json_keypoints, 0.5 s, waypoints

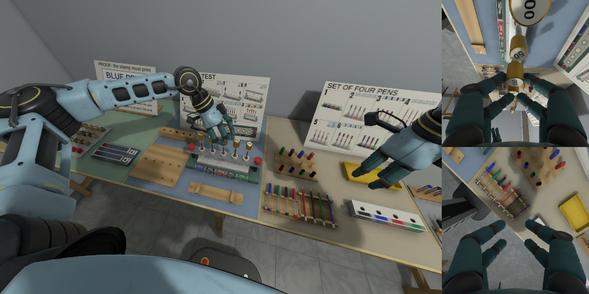R 390 -278 258, 0 0 -100, 76 -65 0, 30, tips 19 -23 131, 19 23 131, -19 24 131, -19 -23 131. L 479 90 196, 5 -51 -86, 100 9 0, 23, tips 18 19 131, 19 -20 131, -19 -9 128, -19 10 129. Base. Head 15 50. Camera 127 20 567, 62 17 -77, 26 -97 0
{"right": {"points": [390.3, -278.2, 378.3, 371.5, -262.1, 258.3, 409.4, -294.4, 258.3], "thumb": [18.5, -22.8, 131.2], "index": [18.6, 23.2, 131.2], "middle": [-18.6, 23.5, 131.0], "ring": [-18.6, -23.5, 131.1]}, "left": {"points": [473.5, 151.4, 299.2, 500.4, 91.9, 196.3, 457.6, 88.0, 196.3], "thumb": [18.3, 18.8, 131.2], "index": [18.6, -20.4, 131.4], "middle": [-18.6, -9.4, 128.3], "ring": [-18.6, 9.8, 128.7]}, "base": [0.0, 0.0, 0.000], "head": [0.263, 0.871]}

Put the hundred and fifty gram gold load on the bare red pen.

{"right": {"points": [390.7, -278.3, 378.2, 371.7, -262.2, 258.1, 409.9, -294.7, 258.2], "thumb": [18.6, -23.4, 131.8], "index": [18.6, 23.8, 131.1], "middle": [-18.6, 23.2, 130.9], "ring": [-18.6, -23.2, 131.0]}, "left": {"points": [473.5, 151.1, 298.6, 505.3, 91.9, 195.7, 452.6, 87.2, 195.8], "thumb": [18.3, 24.8, 131.5], "index": [18.6, -26.3, 131.5], "middle": [-18.6, -15.5, 129.4], "ring": [-18.6, 15.9, 129.7]}, "head": [0.263, 0.870]}
